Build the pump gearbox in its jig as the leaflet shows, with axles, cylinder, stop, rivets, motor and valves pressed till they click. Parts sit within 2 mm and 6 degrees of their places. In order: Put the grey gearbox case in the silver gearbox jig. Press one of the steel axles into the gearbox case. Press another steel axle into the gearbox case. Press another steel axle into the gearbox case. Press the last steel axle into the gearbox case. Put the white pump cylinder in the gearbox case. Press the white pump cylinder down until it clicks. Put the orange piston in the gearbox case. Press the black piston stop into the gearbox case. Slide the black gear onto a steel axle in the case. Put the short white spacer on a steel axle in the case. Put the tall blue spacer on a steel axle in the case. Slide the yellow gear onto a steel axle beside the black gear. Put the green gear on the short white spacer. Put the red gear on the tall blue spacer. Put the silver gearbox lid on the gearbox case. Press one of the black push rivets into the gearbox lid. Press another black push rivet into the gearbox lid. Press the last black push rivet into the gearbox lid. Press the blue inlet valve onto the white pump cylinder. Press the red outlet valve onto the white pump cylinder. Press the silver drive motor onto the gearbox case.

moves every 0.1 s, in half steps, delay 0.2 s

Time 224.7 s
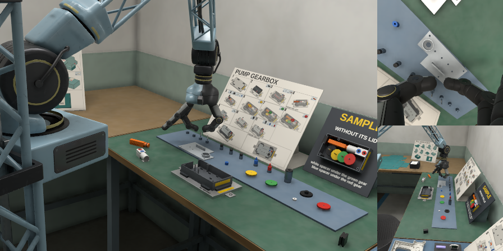C519 R520629610500600499401500516012t500482657i530623659m500517660r470621660e499478528

R503516595502494499500
R503522572
R503522546502498499500
R502514521
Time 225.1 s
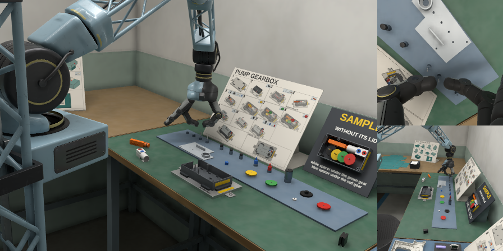C519 R520632630499600499401499512012t500482657i530623659m500517660r470621660e500491540

hold
hold
hold
hold
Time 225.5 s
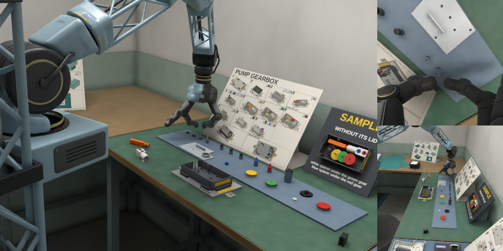C519 R520635635500600500401500511012t500482657i530623659m500517660r470621660e500496544

hold
R502514499
R504526500
R503530501
R500522500
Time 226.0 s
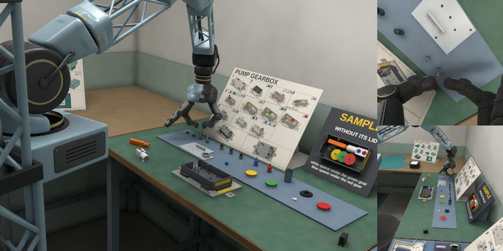C519 R521636634500600500401500511012t500482657i530623659m500517660r470621660e500496544

R500512500
hold
hold
hold
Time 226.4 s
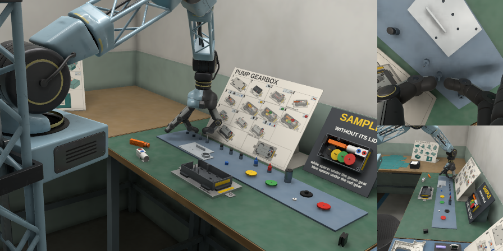C519 R521641635500600500401500511012t500482657i530623659m500517660r470621660e500500546

Rt500503500m500497500r500503497
Rt500505500m500496500
Rm500496500
Rt500504500m500496500r500504496
Rt500504500m500496500
Rm500496500
